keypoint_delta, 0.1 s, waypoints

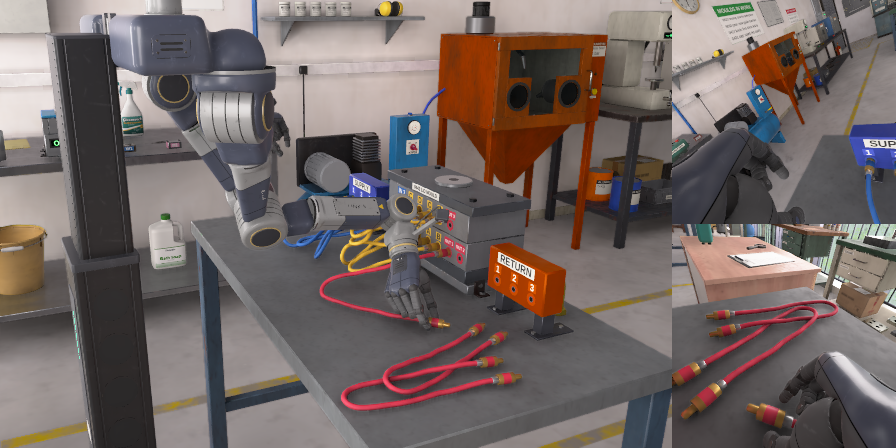R 187 579 1184, 45 87 -21, -42 0 -91, 20, tips 15 23 124, 15 71 125, 6 44 74, -10 40 66, -22 39 59. L -146 358 1807, 37 91 20, -36 34 -87, 19, tips 15 -23 124, 15 -71 126, 7 -44 74, -10 -41 66, -22 -39 59. Base. Camera 1445, 0 31 95, 100 0 0

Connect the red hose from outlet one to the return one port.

R498504500500499497505499505t499501500i500501500m500500500r500501499l501501500 L501500499497501497500498505t500500500i500499500m500500500r500500500l500500500 B500500500
